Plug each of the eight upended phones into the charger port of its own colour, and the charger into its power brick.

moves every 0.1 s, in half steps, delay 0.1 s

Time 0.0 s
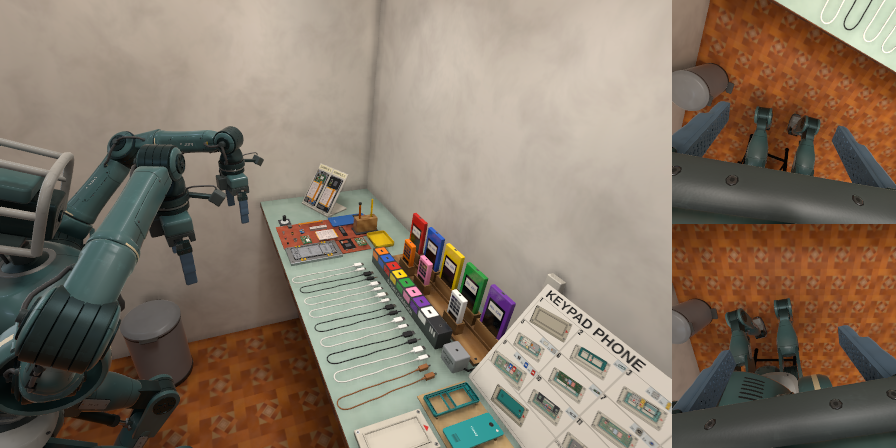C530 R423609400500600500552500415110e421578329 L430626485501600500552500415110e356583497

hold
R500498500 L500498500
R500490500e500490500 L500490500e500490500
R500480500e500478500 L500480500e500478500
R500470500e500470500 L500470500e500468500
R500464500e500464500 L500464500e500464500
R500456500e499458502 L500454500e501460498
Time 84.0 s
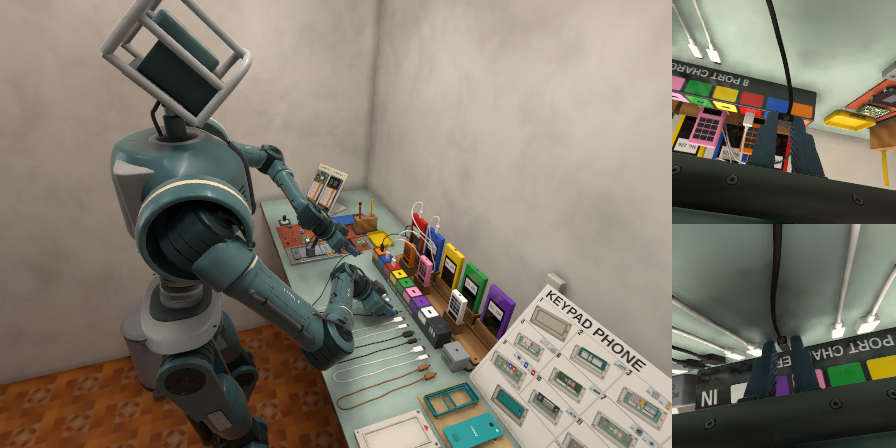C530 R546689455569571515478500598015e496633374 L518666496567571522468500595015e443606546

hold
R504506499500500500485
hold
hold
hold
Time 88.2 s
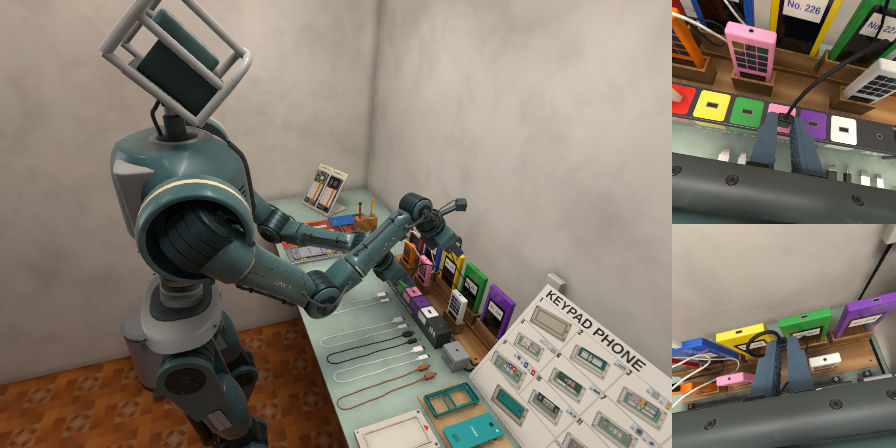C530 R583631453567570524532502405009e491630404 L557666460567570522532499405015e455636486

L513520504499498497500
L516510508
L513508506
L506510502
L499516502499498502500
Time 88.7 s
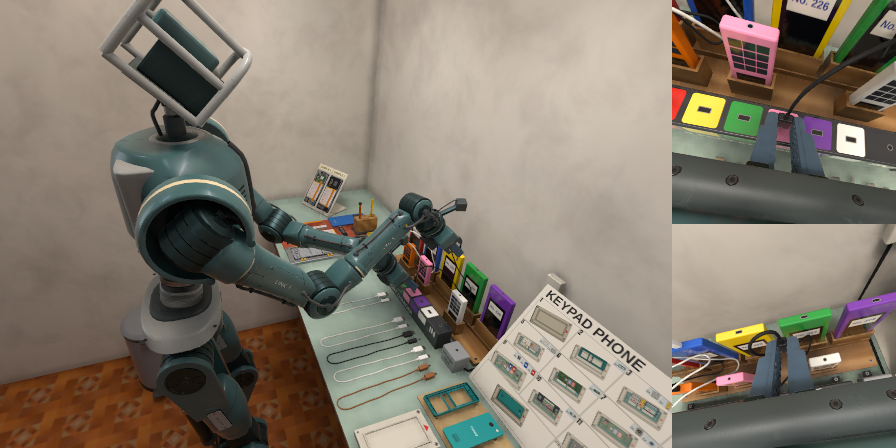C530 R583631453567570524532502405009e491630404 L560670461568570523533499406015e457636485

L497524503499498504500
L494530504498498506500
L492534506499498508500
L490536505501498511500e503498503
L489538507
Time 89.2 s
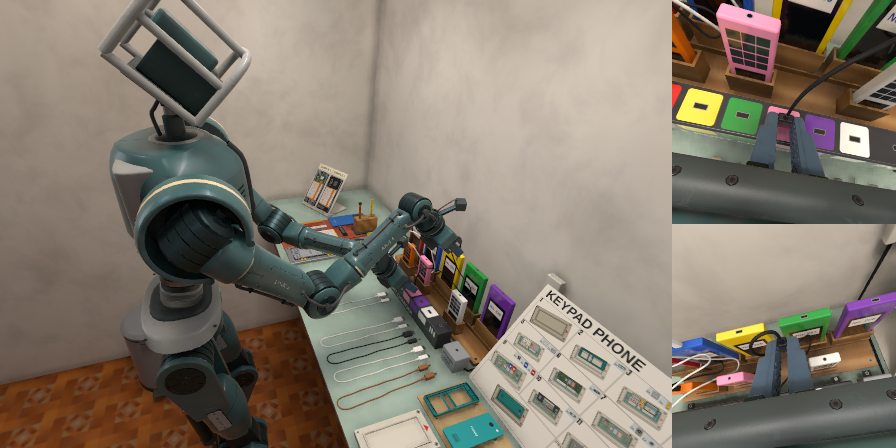C530 R583631452567570524532502405009e491630404 L560672461568570523533498406015e456636485

L494524504498500506500
L499508502500500500500
L500504500
hold
hold
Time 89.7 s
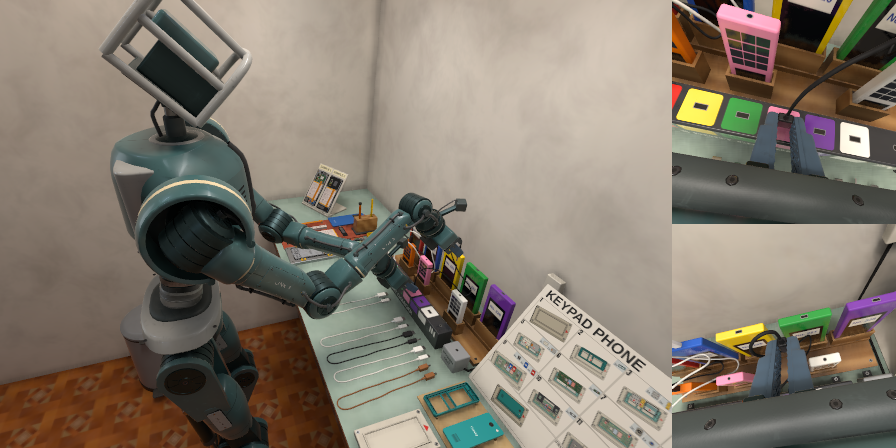C530 R583631453567570524532502405009e491630404 L560672461568569523533498406015e457636485

L500504500500500500511
hold
hold
hold
L494492498
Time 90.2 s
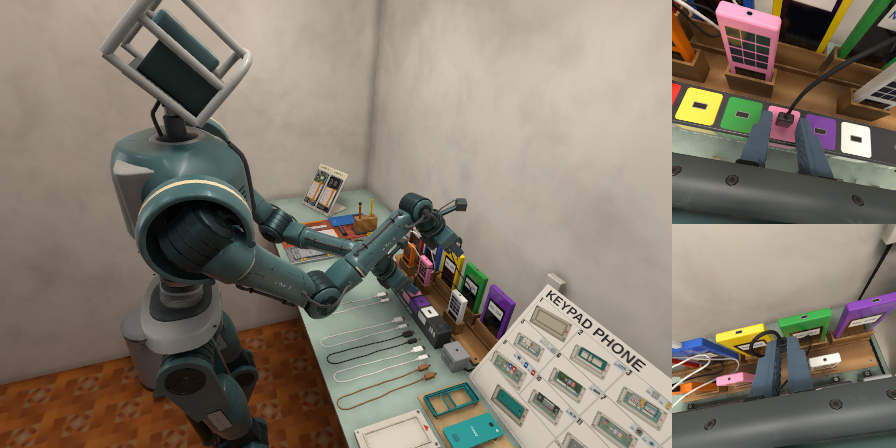C530 R583631453567570524532502405009e491630404 L560673461568569523534498406026e457636485

L487482496
L475470494
L463454490
L455444502
L451438532
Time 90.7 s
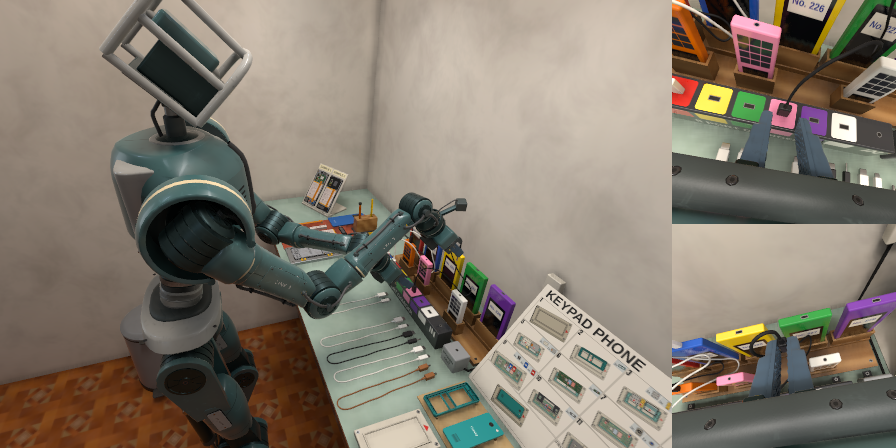C530 R583631453567570524532502405009e491630404 L554664460568569523533498406026e454638487

R494504506 L449436559
R484508516 L447432575e470508564
R468514533 L445432581e471502568
R449524552e473516510 L446432585
R434532564e473518506 L446432585
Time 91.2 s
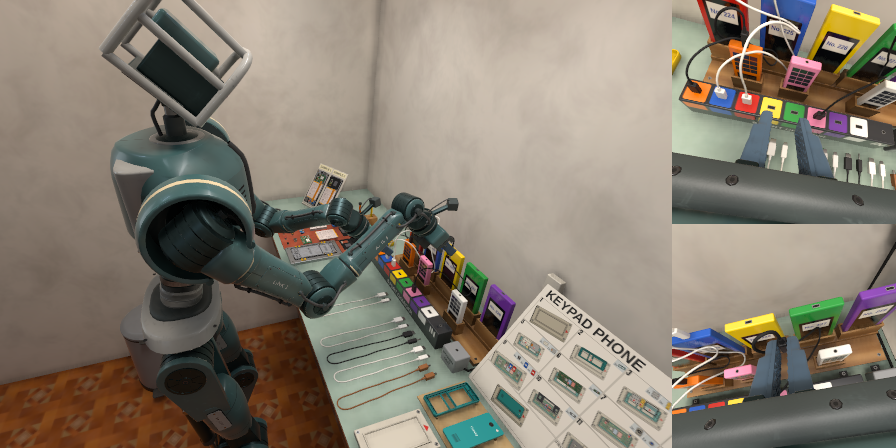C530 R576635460567570524532502405009e487632406 L537644480568569523533498406026e444641505

R428534569e473516504 L447432583
R435534567e481510506 L452438575
R454532561e497502503 L461452559
R486528548e511490504 L477470537
R520524530e520480509 L492488516
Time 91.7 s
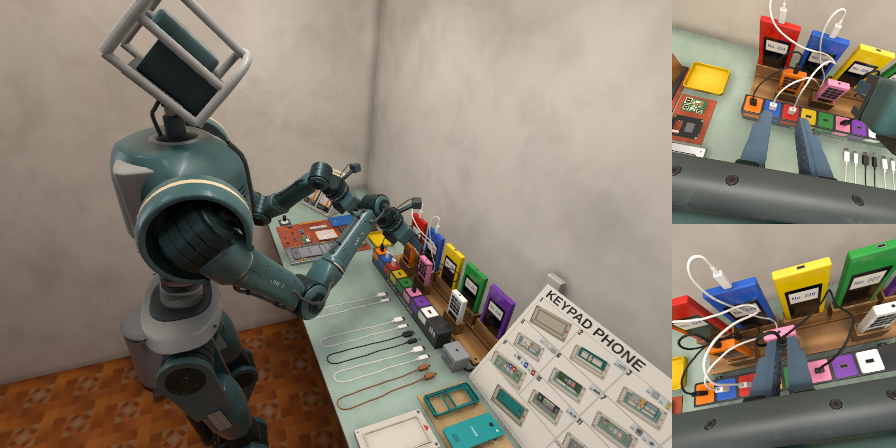C530 R563643476567570523531501405009e484634408 L526630497568569522533498406026e439639517

R532520517
R528512510
R517506506
hold
hold
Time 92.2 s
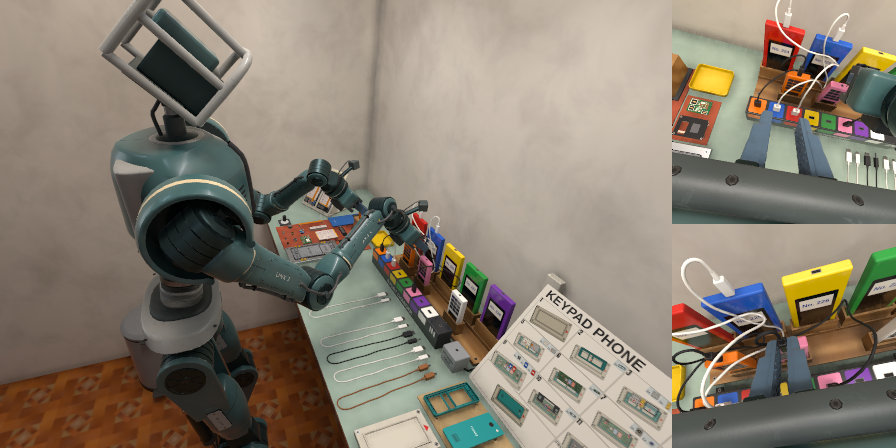C530 R568646479567571524532502405009e487630410 L526630497568570523533498406026e439639517

hold
hold
R503510499500498500500
R506520500
R512518502
R515510505500498500500
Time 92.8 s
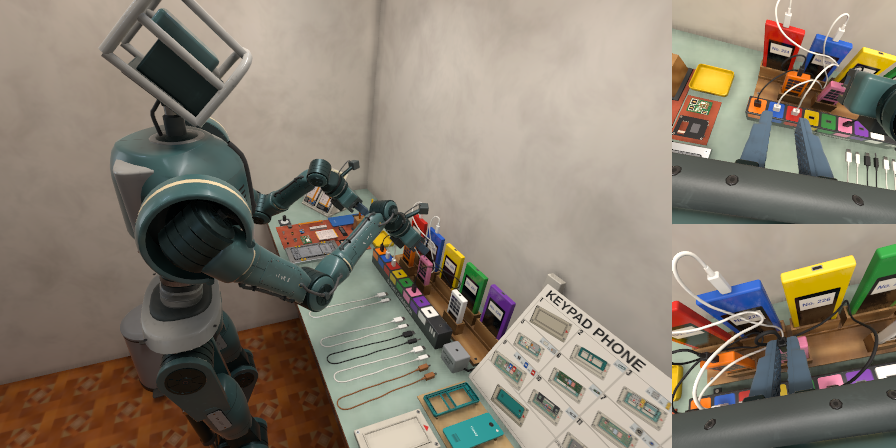C530 R570649479567571524532502405009e487630409 L526630497568570523533498406026e439639517

R511506506
R506508502
R501512498
R499516497499502502500
R499522497499502504500
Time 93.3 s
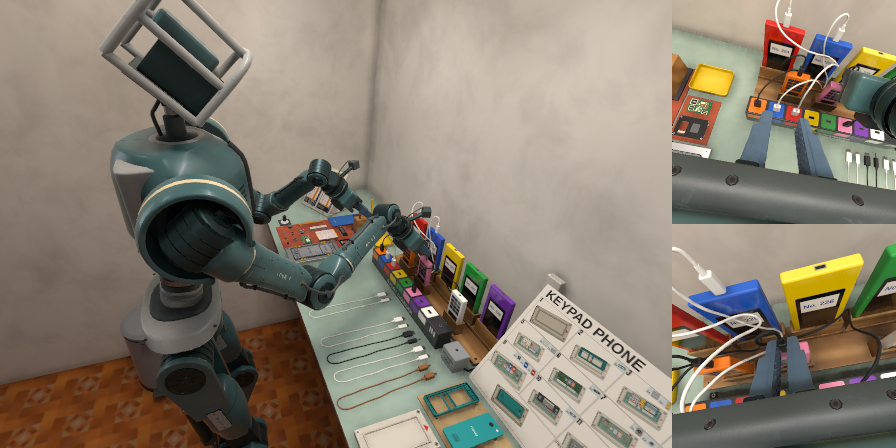C530 R571652480566571525533502406009e488630410 L526630497568570523533498406026e439639517

R497528497496500505500
R497532495496500505500
R496536494497502508500
R496540492497502509500
R494538492494500511500
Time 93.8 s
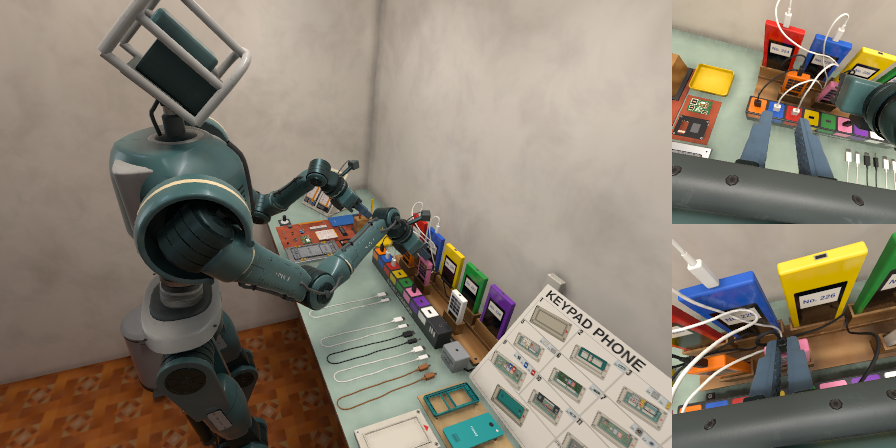C530 R571654480566571525533502405009e487630410 L525630497568569523533498406026e439638517

R497522495496500505500
R500506500500500500500
R502502501
hold
R500500500
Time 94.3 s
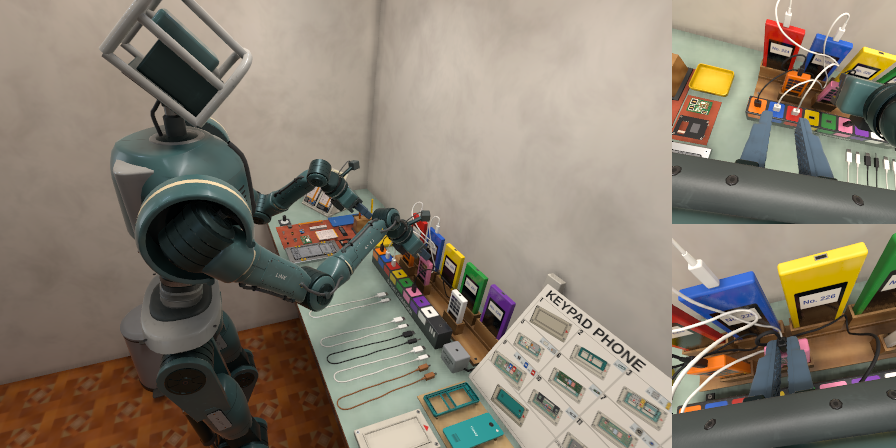C530 R572654480567570525533502406009e487630409 L526630497568570523533498406026e439639517

hold
R500500500500500500517
hold
hold
hold
R498498499 L497500501
